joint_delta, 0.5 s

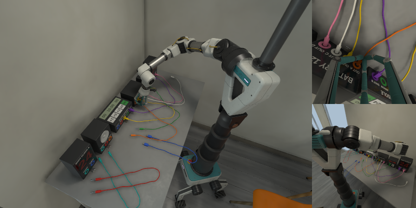R joints 28 69 -51 97 -126 66 148, 462 -427 39, 20 -14 -97, 49 87 -3, 0, tips 0 -9 198, 4 3 198, -2 3 196. Torso joints 479. Base. Camera 576 498 1029, -18 -66 -73, -98 22 4

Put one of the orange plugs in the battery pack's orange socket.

R506497503492480497500535t500522491i471482484m522485488
